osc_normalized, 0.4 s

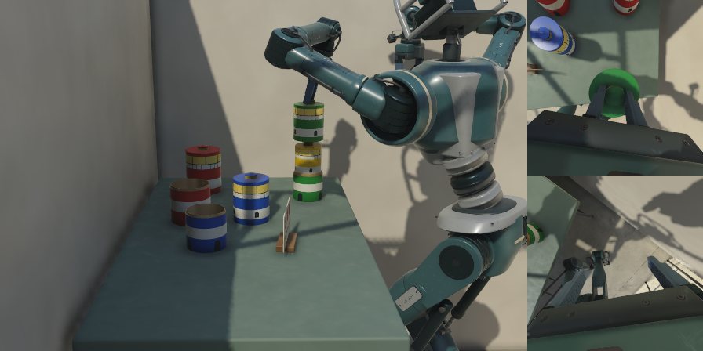R 339 -340 335, 0 0 -100, 0 -100 0, 110. L 450 43 309, 22 11 -97, 42 -91 0, 33. Base. Camera -741 1547 602, 65 -71 -27, -74 -67 0

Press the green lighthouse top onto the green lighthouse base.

[0.000, 0.000, 0.000, 0.000, 0.000, 0.000, -1.00, -0.002, 0.002, -0.134, 0.000, 0.000, 0.000, 1.00, 0.000, 0.000, 0.000]
